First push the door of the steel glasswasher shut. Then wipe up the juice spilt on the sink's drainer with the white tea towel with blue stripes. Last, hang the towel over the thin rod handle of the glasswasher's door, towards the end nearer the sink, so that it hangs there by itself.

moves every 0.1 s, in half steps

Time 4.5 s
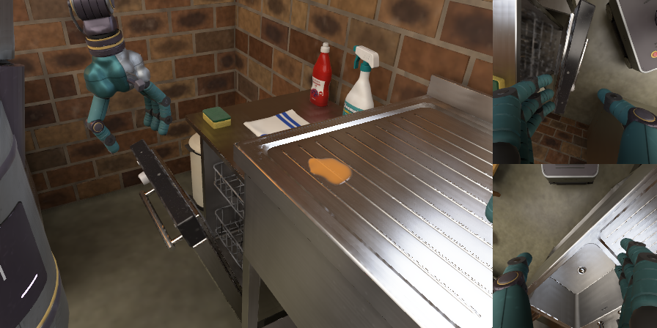C533 R567560299499600499529501596202t500381732i537616735m500616735r463616735e471422272 L428632493513599509427515434104t500568732i537437735m500437735r463437735e400433490

L456598453507520493500t500499500i500501500m500501500r500501500e423624555
L456600453509522489500t500497500i500501500m500501500r500501500e436628549
L458600452510522488500t500498500i500499500m500499500r500499500e448634541
L459602453512518486500e455642534
L460606460512516486500e469644529
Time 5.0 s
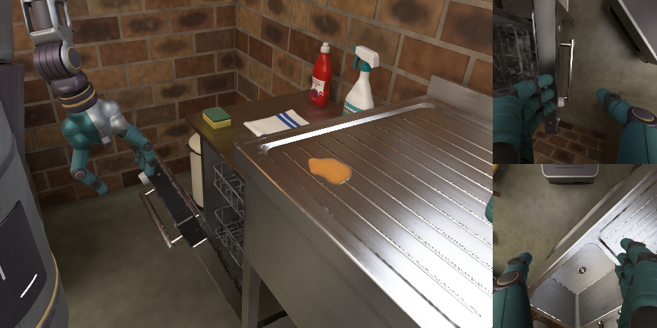C533 R567560299500600499529501596202t500381732i537616735m500616735r463616735e471422272 L418659482525596514418529450100t500566732i537438735m500438735r463438735e382466501

L468608469509512486500e495648524
L477610478507508488500e528644524
Re504502504 L488612487506504492500e562640522
L495610494504502496500e582632517
L512596507504500499500e599612512
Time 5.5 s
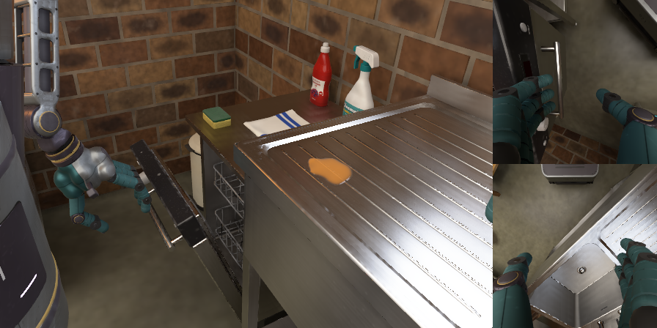C533 R567560299500600499529501596202t500381732i537616735m500616735r463616735e471422272 L415688478537591518419541458100t500566732i537438735m500438735r463438735e385503506

L529574519504498499500e609586508
L549534528e597536507
L560498535e582492508
L565474538
L572470539
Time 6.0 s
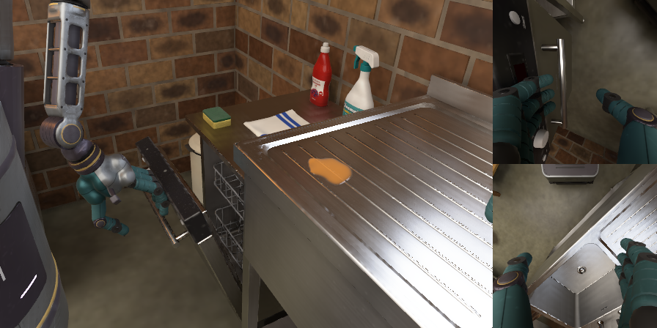C533 R567560299500600499529501596202t500381732i537616735m500616735r463616735e471422272 L428693485539590520421544458099t500566732i537439735m500439735r463438735e403512507

L579468544i500498500r500499500
L585470547m500497500
R497496500 L586472548i500496500r500497500
L583474545m500496500
L581474545i500495500r500496500
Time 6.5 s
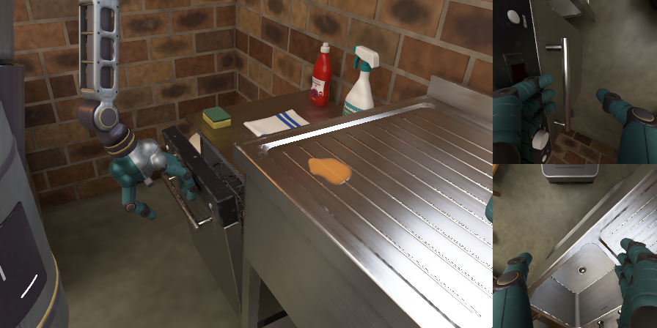C533 R567560299500600499529501596202t500381732i537616735m500616735r463616735e471421272 L448687496538590520420543457099t500566732i537439735m500439735r463439735e418502508

L578478542m500496500e551466496
L567482539i500495500m500495500
L554484531i500495500
L542488524r500497500
L529492517i500499500m500500499r500500499
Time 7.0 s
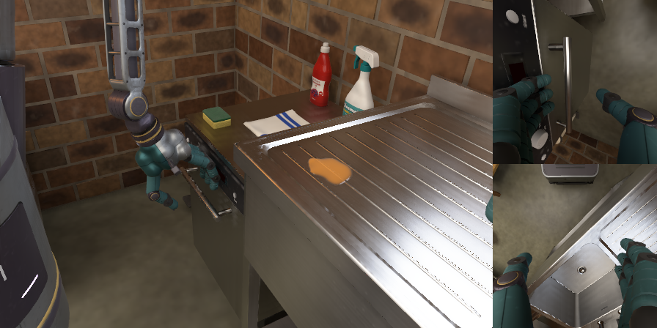C533 R567560299500600499529501596202t500381732i537616735m500616735r463616735e471421272 L462684503537591519420542457102t500566732i537436735m500436735r463436735e428496507

L515496508i500502500m500502500r500501500
Lr500501500
hold
L507496504r500498500
L507492504t500497500i500502500m500502500r500502500
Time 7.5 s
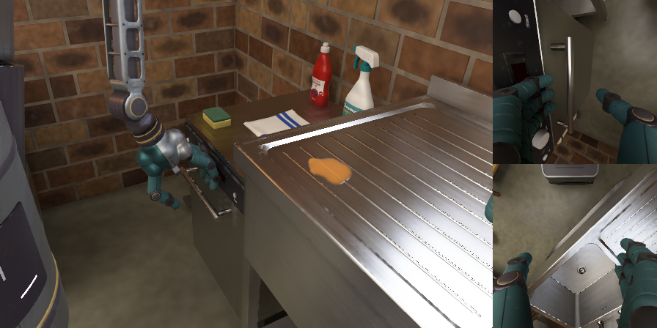C533 R567560299500600499529501596202t500381732i537616735m500616735r463616735e471421272 L463684504538590520420543458098t500566732i537440735m500440734r463440734e427496507

L504472502498500504500t500492500i500508500m500508500r500508500
L500444500497500506500t500488500i500512500m500512500r500512500
L494414497497500508500t500488500i500510500m500510500r500510500
L490396495495500510500t500490500i500505500m500505500r500505500
L492386497494500511500t500495500i500503500m500503500r500503500
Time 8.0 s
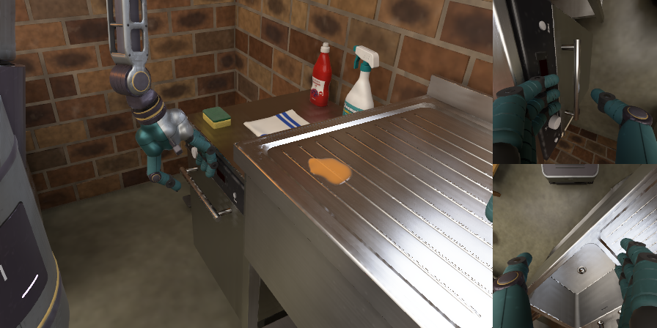C533 R567560299500600499529501596202t500381732i537616735m500616735r463616735e471421272 L462666503533592519418538457072t500552732i537452735m500452735r463452734e431479505

L496386498493500510500r500501500
L510386507491500511500t500494498i500505499m500504499r500504499
L523390519493502512500t500497500i500501500m500501500r500501500
L544398533491502514500t500499500
L558410539490500515500
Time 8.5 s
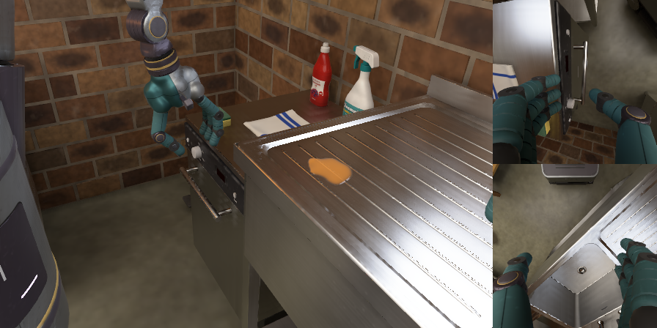C533 R567560299500600499529501596202t500381732i537616735m500616735r463616735e471421272 L468639508523596512415527455067t500549732i537454735m500454734r463454734e436447494

L571426549491500517500i500499500
L582440555492500515500
L590456558492500515500
L594468560494500514500
L597482560494500511500
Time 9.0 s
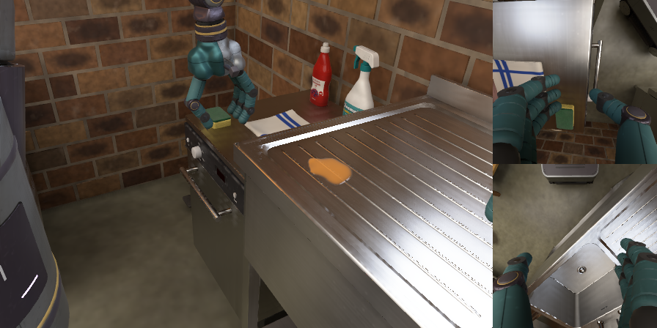C533 R567560299500600499529501596202t500381732i537616735m500616735r463616735e471421272 L490628522509599504412510453067t500549732i537454735m500454735r463454734e447439486

L596492561495500510500
L594498560497500511500
L592502557498500510500
L586514551500500506500
L574528543503500503500
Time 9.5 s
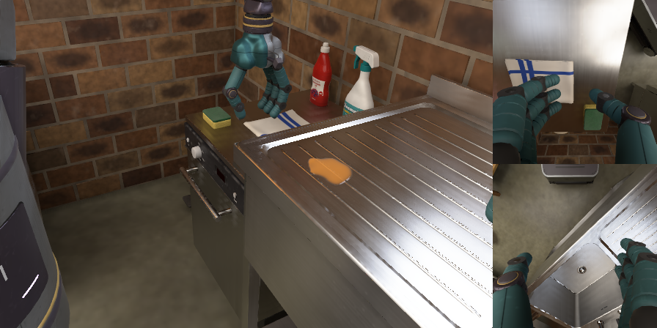C533 R567560299500600499529501596202t500381732i537616735m500616735r463616735e471421272 L514630536499600498412498453067t500549732i537454735m500454735r463454734e461454488

L556536533
L540530523
L517516512
L504504502
hold
